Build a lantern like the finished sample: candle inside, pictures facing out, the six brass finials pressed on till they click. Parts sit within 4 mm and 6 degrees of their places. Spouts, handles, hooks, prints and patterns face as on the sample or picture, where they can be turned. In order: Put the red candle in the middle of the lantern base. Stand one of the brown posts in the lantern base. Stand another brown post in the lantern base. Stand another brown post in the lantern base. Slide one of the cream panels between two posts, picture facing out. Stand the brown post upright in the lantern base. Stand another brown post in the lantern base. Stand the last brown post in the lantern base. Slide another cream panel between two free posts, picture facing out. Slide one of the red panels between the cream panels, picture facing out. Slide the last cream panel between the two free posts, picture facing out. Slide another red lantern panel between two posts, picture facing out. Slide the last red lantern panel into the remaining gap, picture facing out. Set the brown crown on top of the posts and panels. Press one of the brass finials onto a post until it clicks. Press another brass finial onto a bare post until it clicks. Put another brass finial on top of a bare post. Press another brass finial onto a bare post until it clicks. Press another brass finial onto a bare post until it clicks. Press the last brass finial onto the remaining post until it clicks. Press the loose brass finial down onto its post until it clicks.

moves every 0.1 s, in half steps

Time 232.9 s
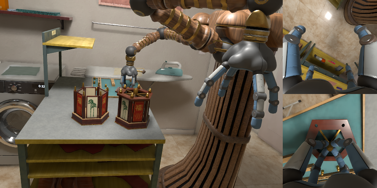C519 R487625642500600501421500439017t500482677i519500676m500518676r482501677e548520719 L572549394500600500498500600195t500610679i610500679m500390679r390500679e501481468

hold
R502484500
R502468500
R502454498
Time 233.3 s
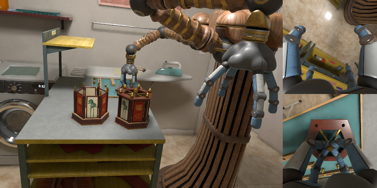C519 R487620642500600501421500439017t500482677i519500676m500518676r482501677e549518719 L572549394500600500498500600195t500610679i610500679m500390679r390500679e501481468

R501446492500504500500t500518489i475500484m499475484r527499482
R494440477500510500500t500521487i471500481m499472481r530499479e485468490
R484434460500514500500t500523485i468500478m499468478r534499476e468466481
R476432441500520500500t500524484i466500476m499467476r535499474e449468469
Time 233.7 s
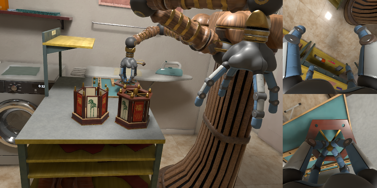C519 R484607636500600501416500446016t500482677i518500676m500518676r482501677e546511717 L573548394500600500498500600195t500610679i610500679m500390679r390500679e501482468

R471432427500524500500e436468459
R470440419500526500500e427476450
R468446414500526500500e425476444
R467452412498526500500e424480436
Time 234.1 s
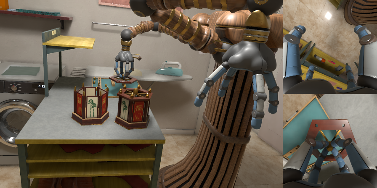C519 R477594617500600501407500464016t500482677i518500676m500518676r482501677e531504707 L572549394500600500498500600195t500610679i610500679m500390679r390500679e501481468

R465456410498524500500e426486434
R465460408500524500500e427486428
R465466408500524500500e429486422
R465466408500524502500e436486421
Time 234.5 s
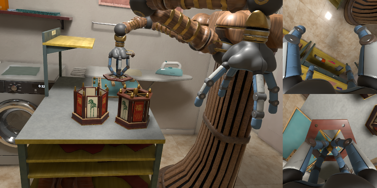C519 R468586597501600501401501483016t500482677i518500676m500518676r482501677e515500691 L572549394500600500498500600195t500610679i610500679m500390679r390500679e501481468

R463466408500524502500e440488420
R465466408498524502500e444488416
R465466408498524502500e450486415
R465466408500524502500e453490411
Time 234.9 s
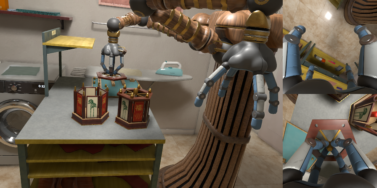C519 R460579575501600501400501502016t500482677i518500676m500518676r482501677e503496672 L572549394500600500498500600195t500610679i610500679m500390679r390500679e501481468

R463468408500524502500e457494409
R463468408498524502500e463494410
R465470410500524502500e467494406
R465472410500526502500e470496400
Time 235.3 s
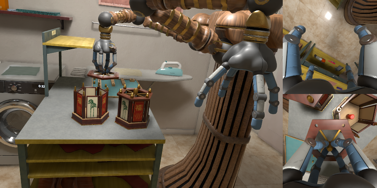C519 R451573554501600501402501521016t500482677i518500676m500518676r482501677e495494651 L572549394500600500498500600195t500610679i610500679m500390679r390500679e501481468

R463478406498526502500e474500399
R463488406498526502500e476508395
R465502410500528502500t500524483r535498474e480516395
R471518427500524502500e485524410
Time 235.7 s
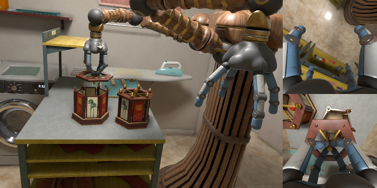C519 R444571535502600501408501540016t500482677i518500676m500518676r482501677e490495628 L572549394500600500498500600195t500610679i610500679m500390679r390500679e501481468

R479528446500520502500e491528433
R489528471498512504500e494524463
R495522491498504504500e496518483
R500512502
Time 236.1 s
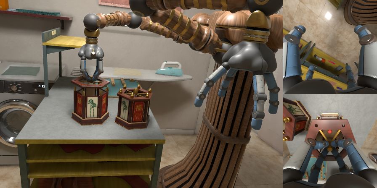C519 R440578526501600501413500549016t500482676i518500676m500518676r482500677e489499619 L572549394500600500498500600195t500610679i610500679m500390679r390500679e501481468

hold
hold
hold
hold
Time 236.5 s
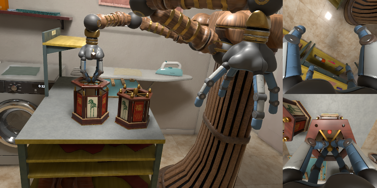C519 R440578526500600500413500548016t500482676i518500676m500518676r482500677e489500619 L572549394500600500498500600195t500610679i610500679m500390679r390500679e501481468

R504496504
R503496506
hold
hold
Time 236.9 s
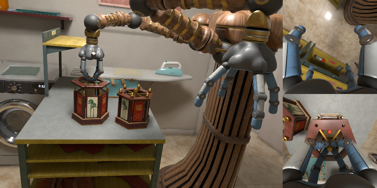C519 R440578527500600500412500548016t500482676i518500676m500518676r482500677e489500619 L572549394500600500498500600195t500610679i610500679m500390679r390500679e501481468

hold
R505498494500502500500
R507498489
R510498485500502498500
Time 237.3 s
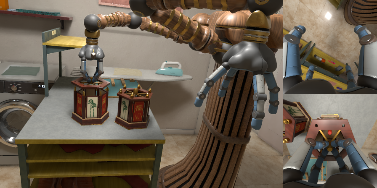C519 R441578525501600500413500549016t500482676i518500676m500518676r482500677e489500618 L572549394500600500498500600195t500610679i610500679m500390679r390500679e501481468

R510498483
R509504487
R507506495
R504504500
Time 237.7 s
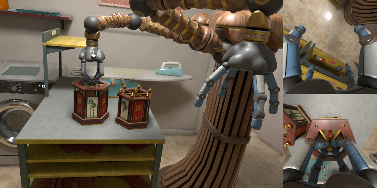C519 R442580522501600501413501550016t500482676i518500676m500518676r482500677e488502615 L572549394500600500498500600195t500610679i610500679m500390679r390500679e501481468

hold
hold
hold
R502498502
R502502500
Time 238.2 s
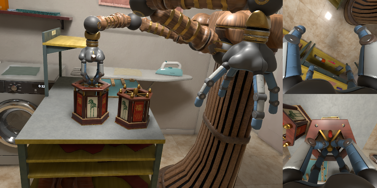C519 R442581522501600501413501550016t500482676i518500676m500518676r482500677e488502615 L572549394500600500498500600195t500610679i610500679m500390679r390500679e501481468

R502506500
R502506502
R504506504
R504508502
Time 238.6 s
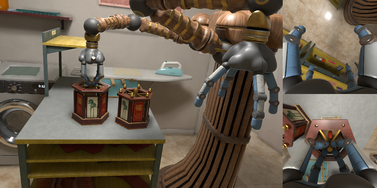C519 R442583522501600501413501550016t500482676i518500676m500518676r482500677e488503615 L572549394500600500498500600195t500610679i610500679m500390679r390500679e501481468

R502508502t500524484r535497474
R502508502e499504490
R504506502
R504506502
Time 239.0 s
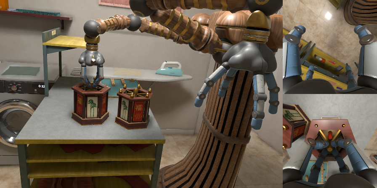C519 R442585522501600501413501550016t500482676i518500676m500518676r482500677e488503615 L572549394500600500498500600195t500610679i610500679m500390679r390500679e501481468

R502506502
R502506502
R504506502
R504506502
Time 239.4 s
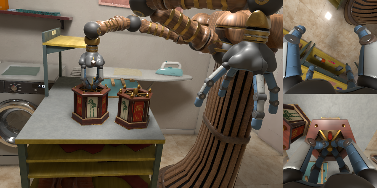C519 R442587522501600501413501550016t500482676i518500676m500518676r482500677e488505615 L572549394500600500498500600195t500610679i610500679m500390679r390500679e501481468

R502506502
hold
hold
R504502502t500519488i474500483m500474483r527497482
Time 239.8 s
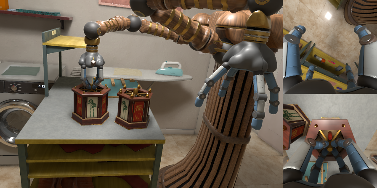C519 R442587522501600501413501550016t500482676i518500676m500518676r482500677e488505615 L573549394500600500498500600195t500610679i610500679m500390679r390500679e501481468

R504498502t500507496i491500495m500491495r510499495
Rt500499500i501500500m500501500r499500500
Rt500499500r499500500
Rt500499500i501500500m500501500r499500500
R504496502t500498500i501500500m500502500r498500500
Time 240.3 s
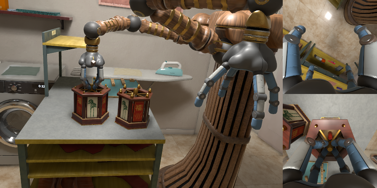C519 R442587522501600501413501550021t500480677i521500677m500520677r480500677e488505615 L572549394500600500498500600195t500610679i610500679m500390679r390500679e501481468

R502484502t500498499i502500499r498500499
R502470502
R504458504e503480492
R507450507500498500500t500499501i501500501m500501500r497500501e504474496
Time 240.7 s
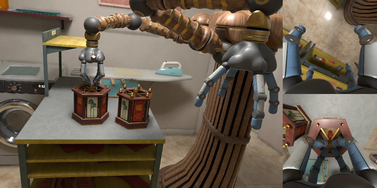C519 R442580522501600501413501549024t500478676i522500676m500522677r478500676e488502615 L572549394500600500498500600195t500610679i610500679m500390679r390500679e501481468

R518452516500494500500t500497502i503500502m500503501r496500502
R529458531500490500500t500496502i504500503m500504502r496500502
R538468560500482500500m500504502
R540480584500476500500t500498501r498500501e511482588
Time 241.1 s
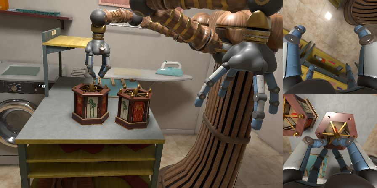C519 R449572531500600501408500540032t500474678i526500679m500525678r474500678e490496625 L572549394500600500498500600195t500610679i610500679m500390679r390500679e501481468

R532498600500474498500m500502501e514492596
R521516607500472498500i501500500e515506594
R511530606500474498500e515518590
R506538603500476498500e517526586
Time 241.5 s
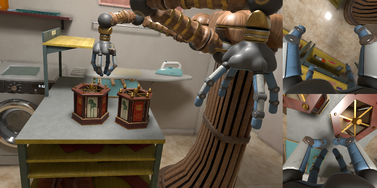C519 R452576554500600500402500520034t500473679i527500679m500527679r474500679e493495647 L572549394500600500498500600195t500610679i610500679m500390679r390500679e501481468

R502542601500476498500e520528580
R500544600500478500500e522528577
R498542600500478500500e525528573
R498544602500478500500e527528569
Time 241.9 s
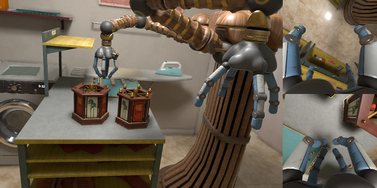C519 R452586576500600500400500502034t500473679i527500679m500527679r474500679e499500666 L572549394500600500498500600195t500610679i610500679m500390679r390500679e501481467

R500544600500478500500e531530570
R498544600500478500500e532528564
R498544600500478500500
R498544600500478500500
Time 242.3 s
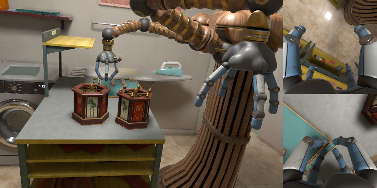C519 R451596599500600500401500485034t500473679i527500679m500527679r474500679e507506682 L572549394500600500498500600195t500610679i610500679m500390679r390500679e501481467

R500544599500478500500e537528554
R498544598502478500500e539520550
R498544600502478500500e539526548
R498542598500478502500e538528544
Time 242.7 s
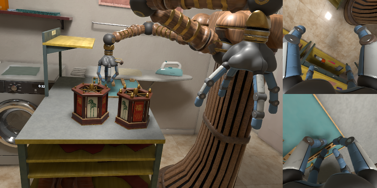C519 R450605618501600500405500469034t500473679i527500679m500527679r474500679e517512695 L572549394500600500498500600195t500610679i610500679m500390679r390500679e501481468

R499540590500480502500e538522540
R500538580502482500500
R499532552502488500500
R500524524
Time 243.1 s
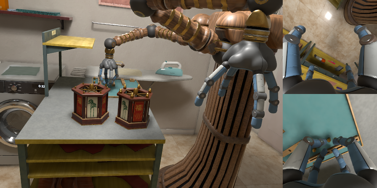C519 R449615636500600500410500457034t500473679i527500679m500527679r473500679e524517703 L572548394500600500498500600195t500610679i610500679m500390679r390500679e501482468

R501514508
hold
R504498498500500500500
hold
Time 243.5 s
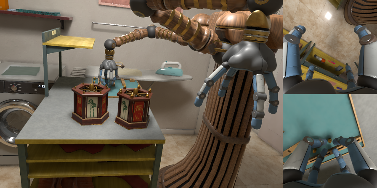C519 R449616636500600500410500457034t500473679i527500679m500527679r473500679e525518703 L572549394500600500498500600195t500610679i610500679m500390679r390500679e501482468

R502500500t500503500i498500500m500497500r503500500
R502508502t500504499i495500498m500494498r505500498
R504518500t500512494i482500491m500481491r518500491
R506530501t500501499i498500499m500497499r502500499
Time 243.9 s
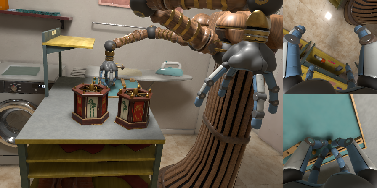C519 R449618636500600500410500457022t500478677i521500676m500520677r480500676e525520703 L572549394500600500498500600195t500610679i610500679m500390679r390500679e501482468

R504538500t500507497i490500495m500490495r510500495e491518493
R502532500t500495504i508500505m500509505r492500505e493514493
R502522500t500501500i499500500m500499500r501500500
R502512498t500494503i508500505m500509505r492500505
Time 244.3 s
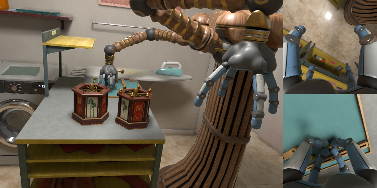C519 R450626636500600500410500457019t500480677i519500676m500518676r482500676e524523703 L572549394500600500498500600195t500610679i610500679m500390679r390500679e501481468

Rt500497501m500505502
hold
hold
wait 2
R502498498
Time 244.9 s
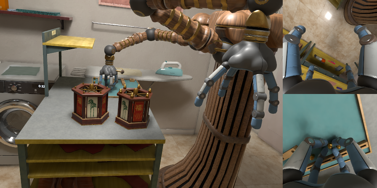C519 R449626636500600500410500457027t500477679i524500679m500523679r477500679e524524702 L572549394500600500498500600195t500610679i610500679m500390679r390500679e501481468

hold
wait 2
Rt500505500i494500499m500495500r506500499
Rt500511500i489500499m500490500
Ri495500500
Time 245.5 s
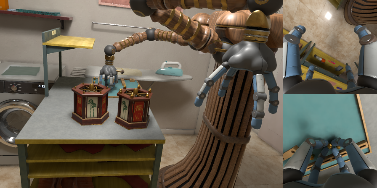C519 R449626636500600500410500457019t500481679i519500679m500520679r480500679e524524702 L572549394500600500498500600195t500610679i610500679m500390679r390500679e501481468

Rt500505500i495500500m500494500r505500500
Rt500499499i496500500m500499499r504500500
Rt500499499r505500500
Rt500506497i496500497m500492496r504500497
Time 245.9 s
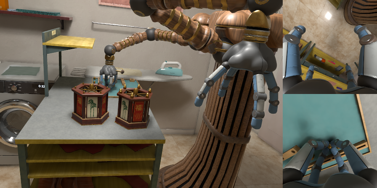C519 R449626636500600500410500457014t500484679i515500680m500517679r484500680e524524702 L572549394500600500498500600195t500610679i610500679m500390679r390500679e501481468

Rt500510496i490500494m500486494r510500494
Rt500512495i485500491m500482491r514500491
hold
Rt500511494i486500492
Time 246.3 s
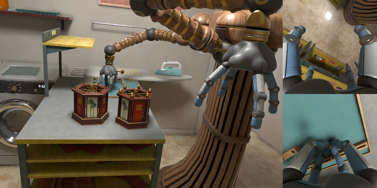C519 R449626636500600500410500457010t500486679i514500678m500515679r484500678e524524702 L572549394500600500498500600195t500610679i610500679m500390679r390500679e501481468

Ri487500492
hold
hold
R502488500
R502476500500498500500
